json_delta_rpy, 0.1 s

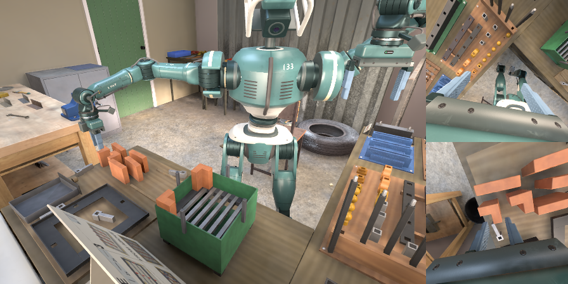R 214 -687 119, -1 0 -100, 55 83 -1, 35. L 339 241 395, 0 0 -100, 0 -100 0, 110. Base. Camera 972 -78 574, -87 -14 -48, -14 99 -2

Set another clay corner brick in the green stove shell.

{"right": {"position": {"x": 0.1, "y": -0.2, "z": -3.6}}}
